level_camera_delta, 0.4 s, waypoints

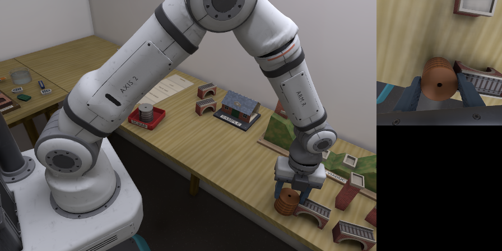R 314 576 428, 6 100 -2, 97 -6 -25, 54. Base. Camera 1430, 4 63 78, 100 -6 0

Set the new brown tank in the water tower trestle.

R478481517502500507492 B500500500
